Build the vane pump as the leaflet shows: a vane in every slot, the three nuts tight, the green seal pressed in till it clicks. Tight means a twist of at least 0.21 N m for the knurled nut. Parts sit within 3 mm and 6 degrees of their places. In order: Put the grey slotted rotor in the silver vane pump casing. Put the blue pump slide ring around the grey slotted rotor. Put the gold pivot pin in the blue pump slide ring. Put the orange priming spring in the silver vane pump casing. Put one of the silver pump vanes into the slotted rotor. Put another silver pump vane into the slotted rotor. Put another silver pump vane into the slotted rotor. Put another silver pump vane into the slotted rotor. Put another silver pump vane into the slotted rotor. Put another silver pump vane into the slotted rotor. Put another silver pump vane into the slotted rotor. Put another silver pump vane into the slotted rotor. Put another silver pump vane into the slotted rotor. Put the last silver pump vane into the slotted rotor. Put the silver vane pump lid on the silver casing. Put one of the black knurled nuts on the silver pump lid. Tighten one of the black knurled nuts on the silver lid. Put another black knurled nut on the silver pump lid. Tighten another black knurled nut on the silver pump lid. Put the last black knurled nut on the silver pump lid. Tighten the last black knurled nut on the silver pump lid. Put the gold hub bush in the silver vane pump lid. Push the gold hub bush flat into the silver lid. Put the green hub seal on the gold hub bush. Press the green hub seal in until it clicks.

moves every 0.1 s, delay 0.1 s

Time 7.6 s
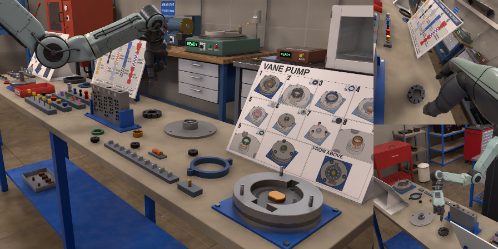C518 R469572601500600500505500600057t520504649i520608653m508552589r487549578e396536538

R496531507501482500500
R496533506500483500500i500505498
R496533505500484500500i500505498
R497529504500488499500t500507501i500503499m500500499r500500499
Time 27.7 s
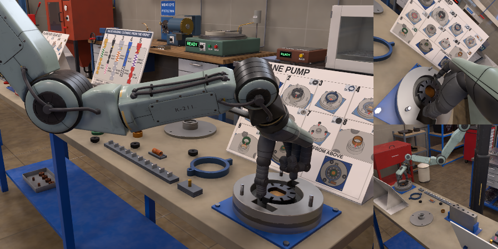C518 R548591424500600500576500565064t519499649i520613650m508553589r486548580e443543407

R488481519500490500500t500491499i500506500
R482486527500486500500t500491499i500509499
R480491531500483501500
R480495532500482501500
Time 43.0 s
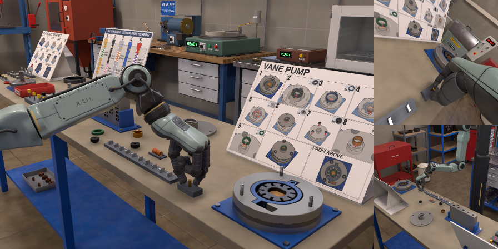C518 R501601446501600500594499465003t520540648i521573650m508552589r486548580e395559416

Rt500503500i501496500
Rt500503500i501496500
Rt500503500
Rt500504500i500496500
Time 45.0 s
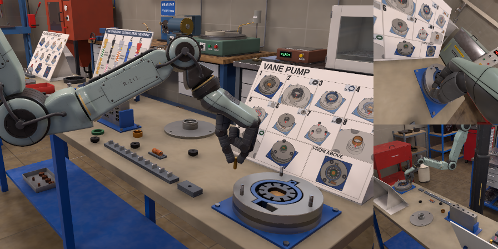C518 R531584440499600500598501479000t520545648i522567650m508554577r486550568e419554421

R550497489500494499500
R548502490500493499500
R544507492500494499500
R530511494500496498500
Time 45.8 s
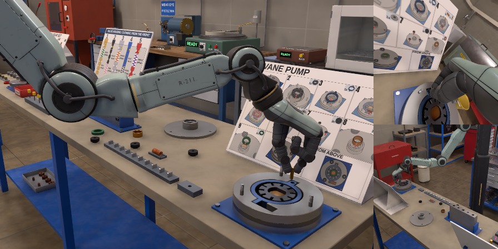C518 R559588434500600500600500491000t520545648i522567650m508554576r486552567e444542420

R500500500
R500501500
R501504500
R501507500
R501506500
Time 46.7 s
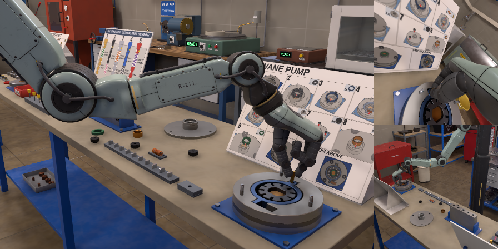C518 R560590434501600500600499491000t519545648i522567650m508554576r486552567e444542420

R499500500
R499497500
R499497501
R500498502
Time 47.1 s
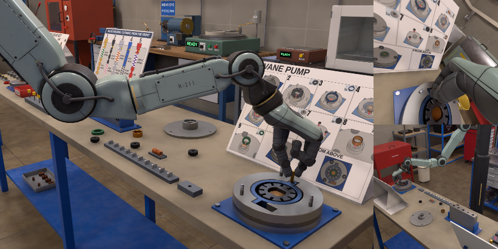C518 R559590434500600500600500491000t519545648i522567650m508554576r486552567e444542420

R500501501
R500503500
R500504500
R500504500
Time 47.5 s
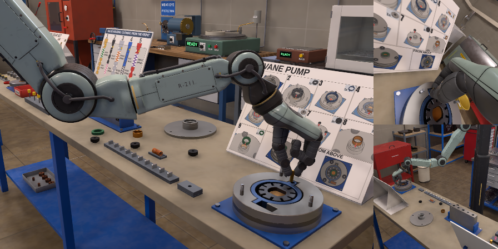C518 R559590435500600500600500491000t519545648i522567650m508554576r486552567e444542420

hold
hold
R500500500t503509497i501492497
R500497500
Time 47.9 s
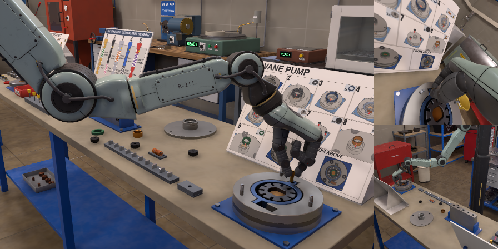C518 R559590435501600500600499491000t519545648i522567650m508554576r486552567e444542420

R500497498
R500498497
R499501498
R500503499
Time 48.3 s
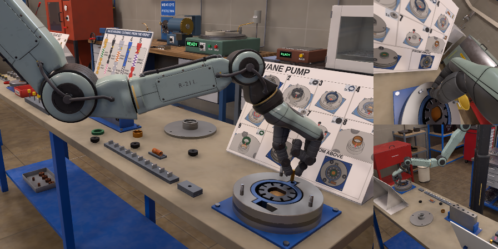C518 R559589434500600500600500491000t520545648i522567650m508554576r486552567e444542420

R500504500
R500504500
hold
hold
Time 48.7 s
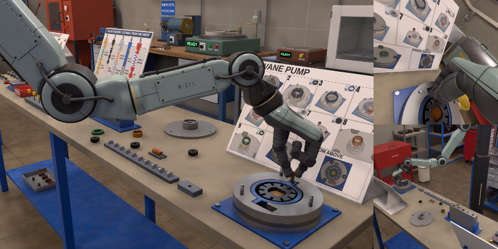C518 R560590434500600500600499491000t520545648i522567650m508554576r486552567e444542420

R499500500
R500497500
R501497501
R502497501
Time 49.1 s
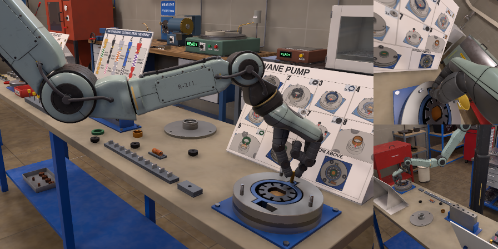C518 R559590434500600500600500491000t520545648i522567650m508554576r486552567e444542420

R501500501
R500503500
R500504500t501508498
R500504500
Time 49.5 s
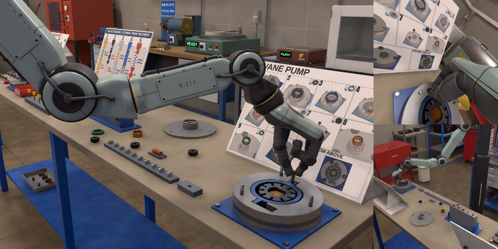C518 R560590434500600500600500491000t520545648i522567650m508554576r486552567e444542420

hold
hold
hold
R500502500501500500500
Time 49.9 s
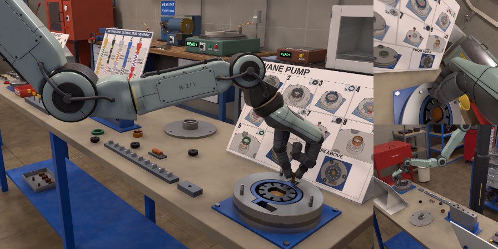C518 R560591434500600500600500491000t520545648i522567650m508554576r486552567e444542420

R501503499
R501504499
R501503499
hold
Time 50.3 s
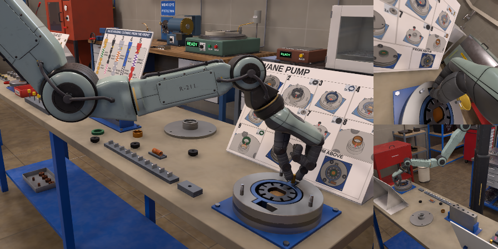C518 R560592434500600501600500491000t520545648i522567650m508554576r486552567e445542420

R500501500
hold
hold
Rt501506498i501493498
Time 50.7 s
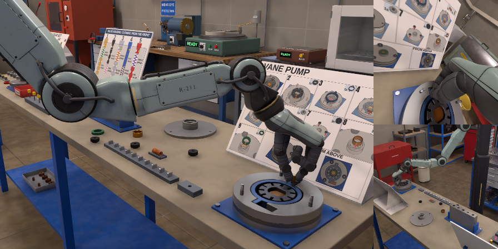C518 R560593434500600501600500491000t520545648i522567650m508554576r486552567e444542420

Rt500502499i500498499
Rt500499500i500501500
hold
Rt500499500i500501500
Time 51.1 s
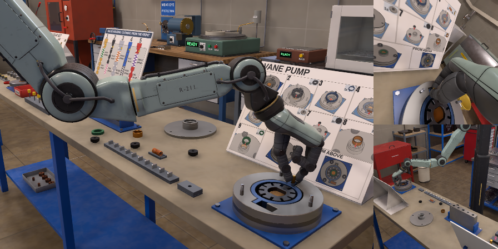C518 R560593434500600501600500491000t520544648i522568650m508554576r486552567e444542420

Ri500501500
Rt500497500i499503500
Rt500495500i499505500m500498503r500498503
Ri499505500m500499504r500497507
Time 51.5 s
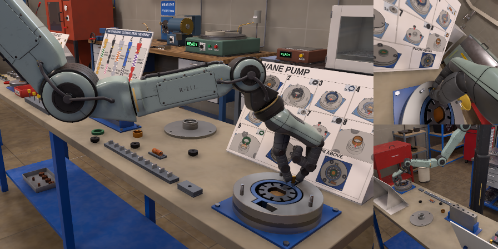C518 R560593434500600501600500491001t520542649i522569650m508554576r486552567e444542420

Rm500499509r500497508
R500499500i500502500m500501506r500498508
R500492500m500500504
R500485500m500500503r500500503
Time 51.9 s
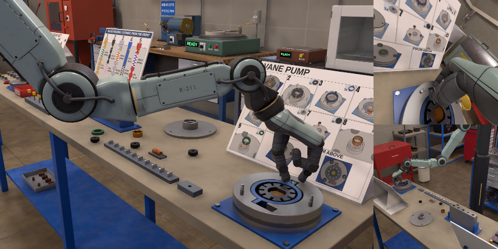C518 R560593434500600501600500491006t519538649i521574650m508553584r486548576e445542420

R500482500m500500503r500500502
R500482500
R501483500m499500503
R500486500
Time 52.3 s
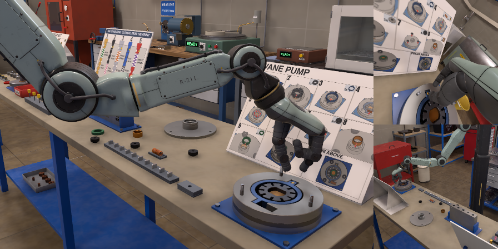C518 R560586434500600501600500491007t520538649i521575650m508553587r486548579e445541420

R500491500
hold
hold
hold
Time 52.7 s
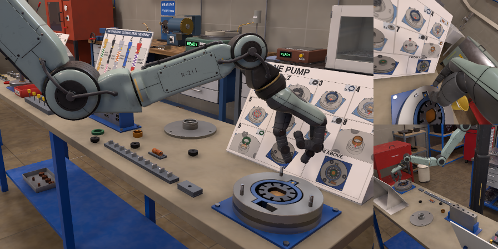C518 R560581434500600501600500491007t520538649i521575650m507553589r486548580e446541420

R494493505500502500500t500496500i499504500
R486485511500504500500t500492500i499508500
R475485520500507500500t500489500i498511500
R465490528500509500500t500489500i499511500
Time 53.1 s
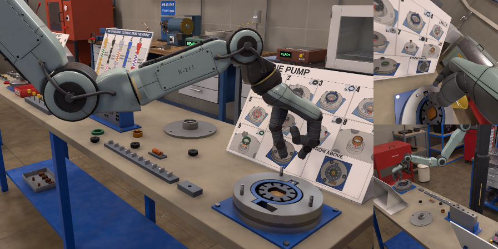C518 R557578436500600501599500488012t519534649i521578650m507553589r486548580e444542421

R460496533500510501500t500490500i499510500
R459500534500511501500
R459502534499511501500
R459504533499511501500
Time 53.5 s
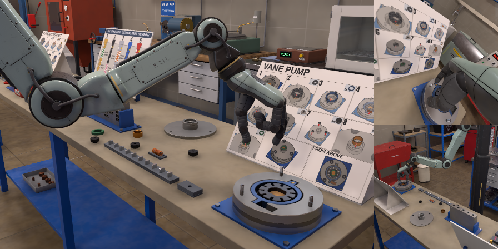C518 R541575450501600501596499473030t519522649i520591650m507553589r486548580e433548427

R459505533500511501500
R458506534500511501500
R459507534500511501500
R460509533500511501500
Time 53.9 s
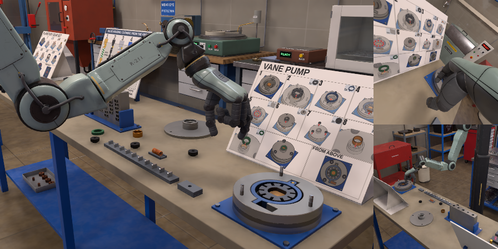C518 R523577464501600500590499457032t519521649i520591650m507553589r486548580e423551433

R459510533500510502500
R459511533500510502500
R460512533500511501500
R460513533500511501500
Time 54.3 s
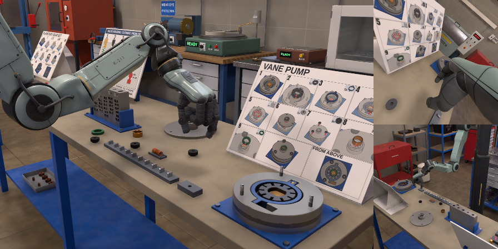C518 R505581479501600500582499443032t519521649i520591650m507553589r486548580e416552438

R460514533500511501500
R461517532500510501500
R464520529500509501500
R468522526500508501500
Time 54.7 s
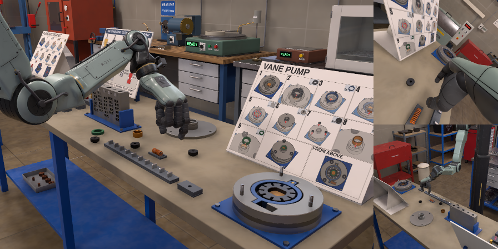C518 R487588493501600500571499430032t519521649i520591650m507553589r486548580e411551445

R478520518500506501500
R488517510500503501500
R495510503
R499503500501500501500
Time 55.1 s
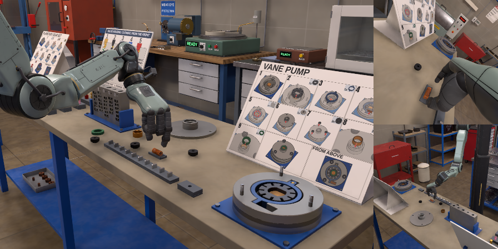C518 R477596501501600499565499424032t519521649i520591650m507553589r486548580e409550449

R500500500
hold
R500501500
R502507500
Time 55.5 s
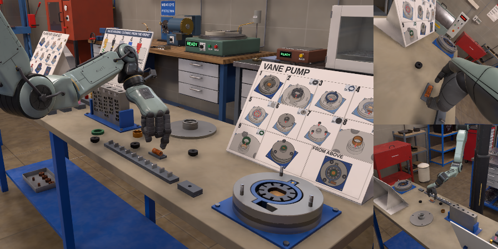C518 R477597502500600500565500424032t519521649i520591650m507553589r486548580e409550449

R504512500
R503513500
R501512500500501500500
R499507499
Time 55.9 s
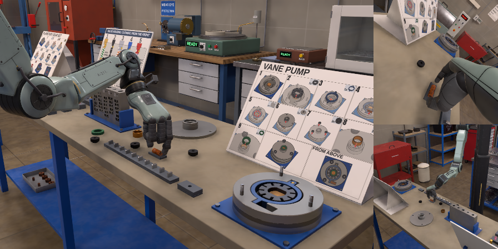C518 R478602502500600500564500424032t519521649i520591650m507553589r486548580e410550449

hold
hold
hold
Rt500503500i500498500
Rt500506500i500495500
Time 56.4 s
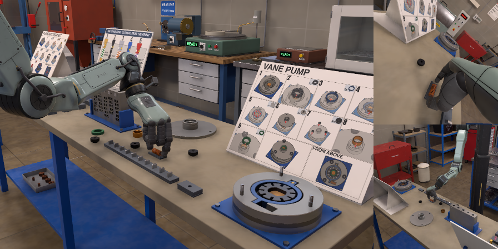C518 R478603502500600500564500423032t519521649i520591650m507553589r486548580e410550449

hold
Rt500504500i500495500
Rt500504500i500495500
Ri500495500
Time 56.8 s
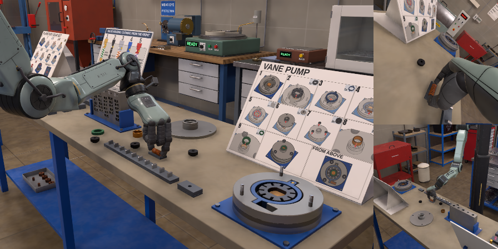C518 R478603502500600500564500423024t520527649i520587650m507553589r486548580e410550449

Rt500504500i500495500
Rt500504500i500495500
Rt500502499i500497499
Rt501505499i501493499m500500498r500501498
Rt500509498i501490498m501500496r500500496
Rt501510498
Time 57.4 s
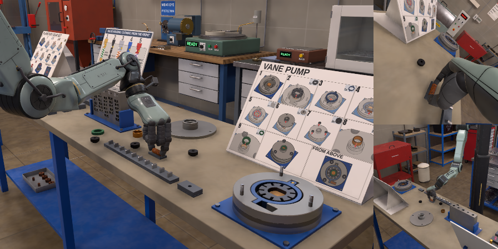C518 R478603502500600500564500423019t520529648i520582650m508553588r486549579e410550449

R501498500t501511498i501490498m500500496r500500496
R502490497m500500496r500500497
R505482492t501511498m500500496r500500497
R512478481m500500496r500501497
